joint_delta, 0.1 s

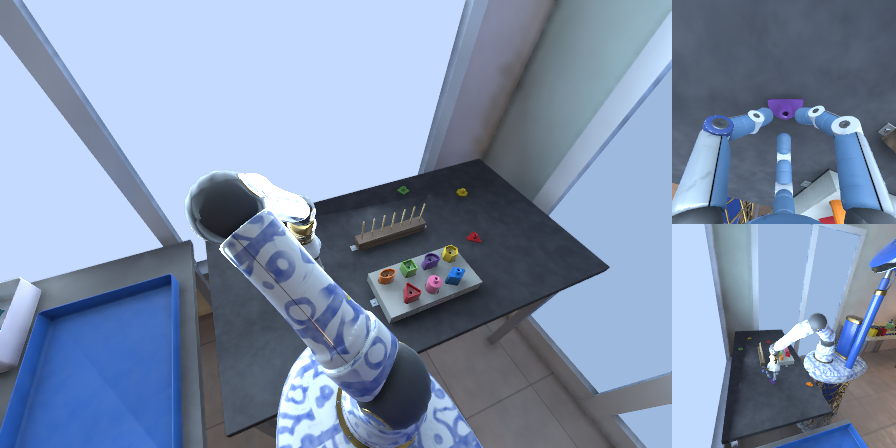R joints -33 49 -45 115 55 40 48, 473 -24 55, 0 0 -100, -10 -99 0, 30, tips 0 -23 146, 20 12 146, -20 11 146. Torso joints 580. Base. Camera 10 116 801, 59 -30 -75, -45 -89 0

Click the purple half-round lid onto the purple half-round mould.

R507503506499505495493499t500501500i500500500m500500500 B500500500
